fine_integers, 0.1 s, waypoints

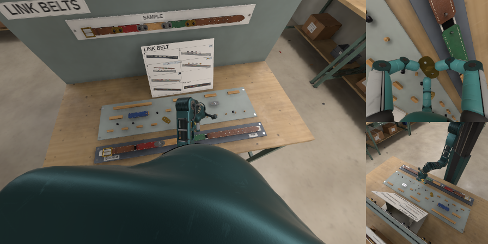R 448 75 47, -3 -1 -100, -85 52 1, 35, tips 0 -26 136, 23 13 137, -22 13 136. Base. Head 19 62. Camera 90 21 743, 44 15 -89, 33 -95 0
44824,7518,4655,15247,-27141,-6,3548,0,-2595,13626,2300,1328,13651,-2219,1281,13592,0,0,0,3316,10888

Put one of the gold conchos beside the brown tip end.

43564,2851,4248,15409,-27416,45,2120,0,-2438,13501,1900,928,13445,-1909,1133,13399,3,-1,-8,3294,10888
